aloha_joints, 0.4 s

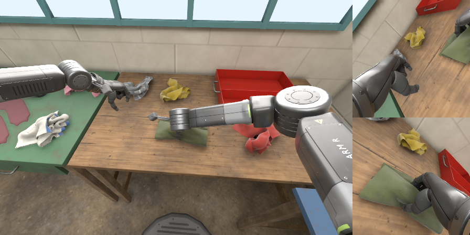R joints 87 10 -111 91 -134 74 -76, 503 18 818, -1 0 -100, 99 -13 -1, 42, tips 17 7 125, 22 65 126, 4 64 126, -12 62 121, -28 57 109. L joints 112 57 -123 97 90 -36 14, 544 278 934, 0 0 -100, -89 45 0, 31, tips 15 -15 124, 15 -79 125, 6 -43 75, -10 -40 66, -22 -39 60. Torso joints 286. Base. Head 4 46. Camera 95 8 1374, 66 5 -75, 7 -100 0
[1.955, 0.996, -2.150, 1.692, 1.565, -0.626, 0.250, 0.33, 0.015, -0.015, 0.124, 0.015, -0.079, 0.125, 0.006, -0.043, 0.075, -0.010, -0.040, 0.066, -0.022, -0.039, 0.060, 1.521, 0.174, -1.931, 1.594, -2.347, 1.288, -1.328, 0.44, 0.017, 0.007, 0.125, 0.022, 0.065, 0.126, 0.004, 0.064, 0.126, -0.012, 0.062, 0.121, -0.028, 0.057, 0.109, 0.286, 0.000, 0.000, 0.000, 0.070, 0.804]

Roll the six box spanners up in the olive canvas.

[1.956, 0.997, -2.150, 1.694, 1.564, -0.626, 0.252, 0.33, 0.015, -0.015, 0.124, 0.015, -0.079, 0.125, 0.006, -0.043, 0.075, -0.010, -0.040, 0.066, -0.021, -0.039, 0.059, 1.530, 0.182, -1.872, 1.510, -2.146, 1.251, -1.494, 0.28, 0.017, 0.039, 0.120, 0.021, 0.048, 0.121, 0.004, 0.052, 0.122, -0.013, 0.059, 0.120, -0.027, 0.056, 0.109, 0.286, 0.000, 0.000, 0.000, 0.072, 0.804]
